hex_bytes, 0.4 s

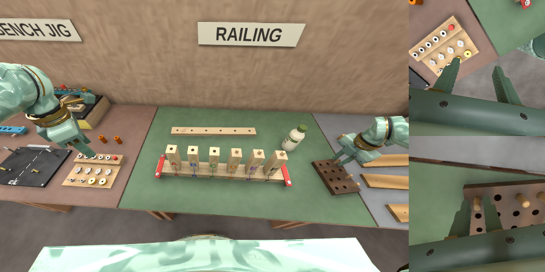R 589 551 301, 0 100 0, 27 0 -96, 21. L -359 362 244, -1 100 -1, 64 -1 -76, 53. Base. Head -1 52. Camera 1417, 0 78 62, 100 0 0

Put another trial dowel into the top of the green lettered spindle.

800800800800800800FFF800800800800800800841800800800800800
